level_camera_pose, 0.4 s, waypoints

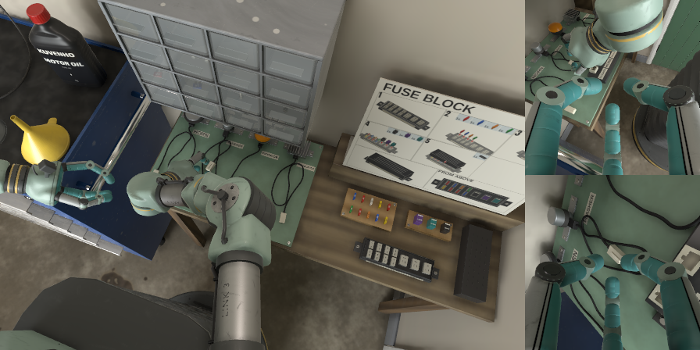R -173 881 395, 33 74 58, -36 67 -65, 23, tips 0 -20 147, 17 10 146, -17 10 146. L -359 733 276, 87 50 4, 29 -43 -85, 30, tips 0 23 146, 19 -11 146, -20 -12 147. Base. Camera 1721, -1 92 39, 100 1 0
R457720349533574558464567435023t500500500i500500500m500500500 L410683319587550504529457415030t500500500i500500500m500500500 B500500500

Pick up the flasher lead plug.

R460728354532574559464567435023 L410683319587550504529457415029i501500499
